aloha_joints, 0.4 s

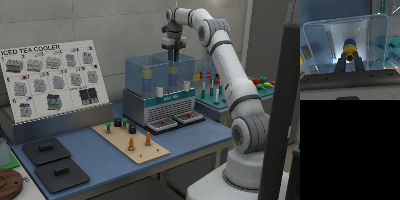R joints 28 46 48 0 85 -17, 667 -326 251, 2 -2 -100, -19 -98 1, 20. Torso joints 387. Camera -405 960 691, 64 -68 -35, -72 -69 2
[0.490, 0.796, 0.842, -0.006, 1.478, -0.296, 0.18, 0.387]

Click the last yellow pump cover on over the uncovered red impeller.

[0.491, 0.804, 0.833, -0.005, 1.490, -0.297, 0.00, 0.386]
